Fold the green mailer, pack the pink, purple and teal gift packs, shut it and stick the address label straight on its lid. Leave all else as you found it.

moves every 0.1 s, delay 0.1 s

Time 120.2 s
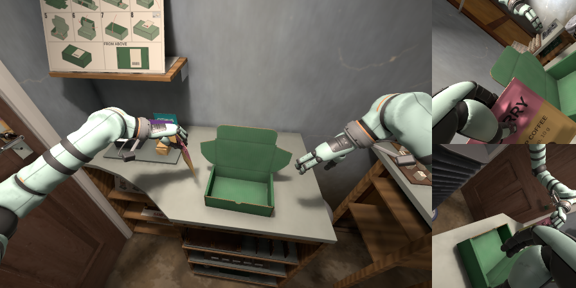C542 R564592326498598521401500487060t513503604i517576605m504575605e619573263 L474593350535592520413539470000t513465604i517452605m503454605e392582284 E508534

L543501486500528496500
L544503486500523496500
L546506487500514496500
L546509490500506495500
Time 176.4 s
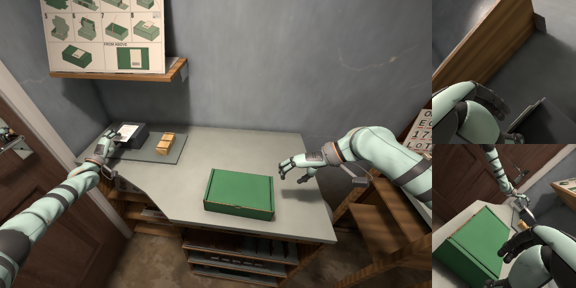C542 R555608331483598505405483527036t513515604i518563605m504563605e619577261 L395620392513544589494590456029t513482605i518440606m504439605e394595276 E508534

Lt500495500i500506500m500505500
Lt500495500i500506500m500505500
Lt500495500i500506500m500505500
Lt500495500i500506500m500505500
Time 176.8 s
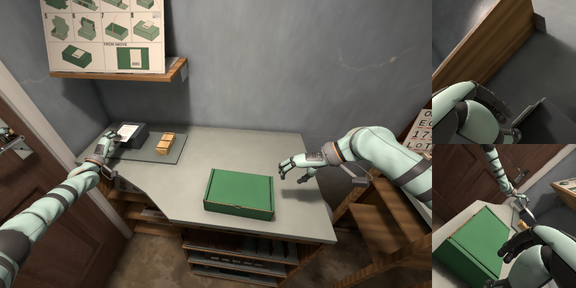C542 R555608331483598505405483526036t513515604i518563605m504563605e619577261 L395620392513544589494590456016t513475605i518448606m504446605e394595275 E508534

Lt500495500i500507500m500506500
Lt500495500i500507500m500506500
Lt500494499m500506499
Lt500494500m500506500
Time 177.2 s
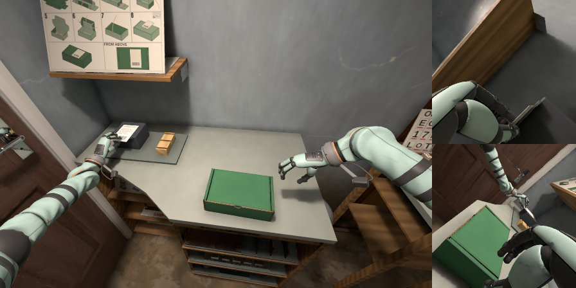C542 R555608331483598505405483526036t513515604i518563605m504563605e619577261 L395620391513544589494590456003t513469605i518455606m504452606e394595275 E508534

Lt500496498i499505498m500501499
L500498499t501489496i499509497m500502499
Lt501483493i499512495m500503497
Lt502483493m500504498
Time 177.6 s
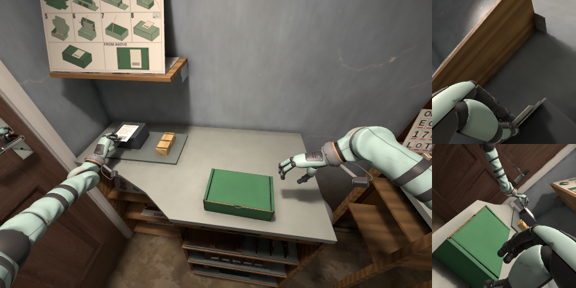C542 R555608331483598505405482527036t513515604i518563605m504563605e619577261 L395620392513544589494590456000t513468605i518457606m503456605e394595276 E508534

Lt501484493
Li497512495e498494504
Lt501485494e496489506
Le496488507
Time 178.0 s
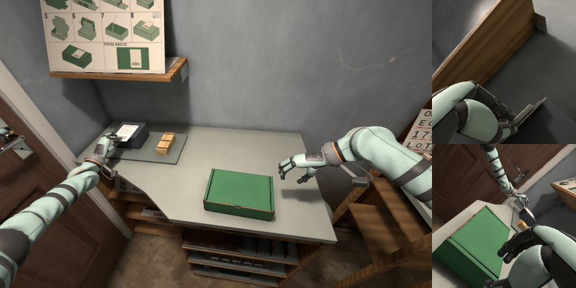C542 R555608331483598505405483526036t513515604i518563605m504563605e619577261 L395619392513544589494590457000t514466604i520457606m503456605e393594276 E508534

Le497487507
L501497499e497488507
L501492500e497491504
L501486501e496493501
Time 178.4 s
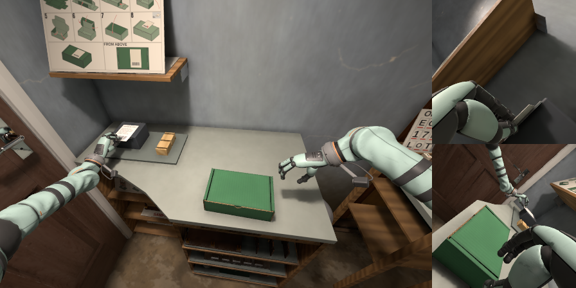C542 R555608331483598505405482527036t513515604i518563605m504563605e619577261 L395619392513544589494590457000t513466604i519457606m503456605e391588278 E508534

L501477503e494491500
L501472503e493489499
L501468501e491488497
L501468496e489488493
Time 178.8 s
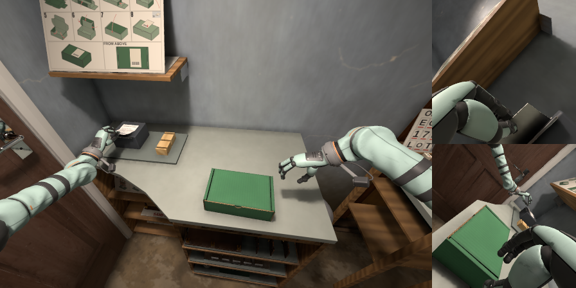C542 R555608331483598505405483526036t513515604i518563605m504563605e619577261 L395611393513544589494590456000t513465604i519458606m503456605e388584277 E508534

L500468486e483487484
L503469477e479488476
L516477471e482496473
L530485468500501500500e488504475
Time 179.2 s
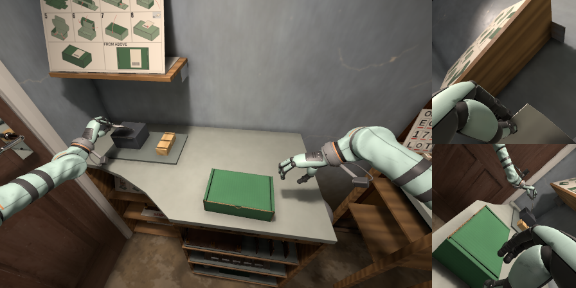C542 R555608331483598505405482526036t513515604i518563605m504563605e619577261 L395598388512544589494590456000t513465604i519458605m503456605e380578270 E508534

L542492469e493506480
L549497471500501500500e497505489
L551499472499501500500
L551500472
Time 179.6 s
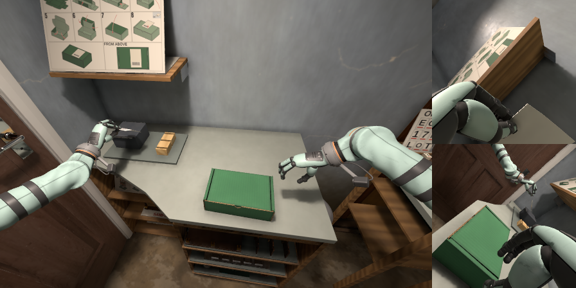C542 R555608331483598505405483526036t513515604i518563605m504563605e619577261 L412595375513545588494589455000t513465604i519458605m503456605e376579261 E508534

L551500471t502487494m501504497
L550499471500501500500
L550499472499501500500
L550499472
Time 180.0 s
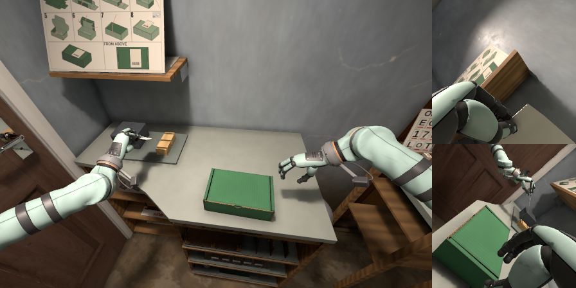C542 R555608331483598505405483526036t513515604i518563605m504563605e619577261 L435595363513546588494589455000t513465604i519458605m504456604e377583260 E508534

L551499471499501501500
L550500472
L550500472500502500500
L550499472
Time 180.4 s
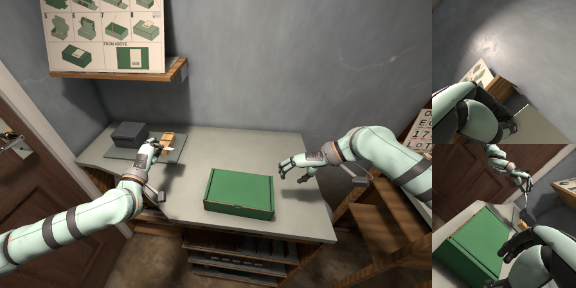C542 R555608331483598505405483526036t513515604i518563605m504563605e619577261 L457595351513547587493588453000t513465603i519458605m504456604e384593264 E508534

L550499473499501500500
L551501475
L552503479
L553504484499501500500
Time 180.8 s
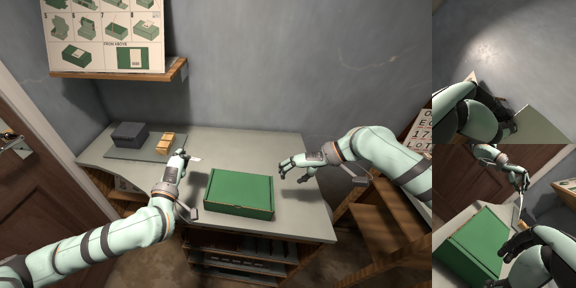C542 R555608331483598505405483527036t513515604i518563605m504563605e619577261 L480596339515548586493588452000t513465603i519458605m504456604e401608268 E508534

L554505487
L554505488
L554506488499502501500
L549505489
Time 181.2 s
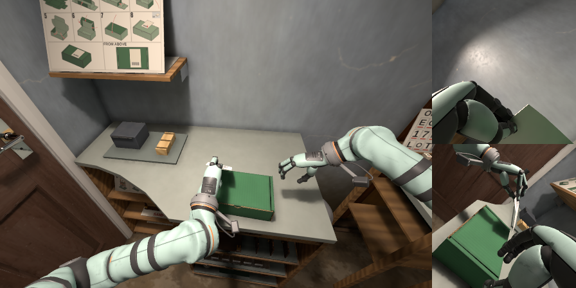C542 R555608331483598505405482527036t513515604i518563605m504563605e618577261 L504599333515549586492587452000t513465603i519458605m504456604e425619269 E508534

L537503491
L523501494
L510501497
hold
